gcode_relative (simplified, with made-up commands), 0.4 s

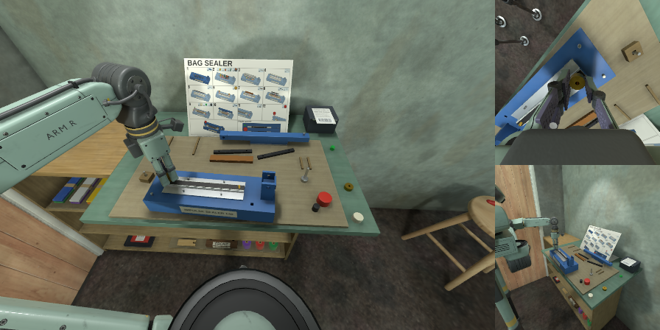R 587 208 122, 0 -1 -100, 77 64 0, 25. Base. Camera 236 -3 520, 69 -2 -73, -4 -100 0

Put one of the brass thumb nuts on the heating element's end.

G91 G1 X0.1 Y1.0 Z-6.3 A0.0 B0.0 C0.0 S20.2
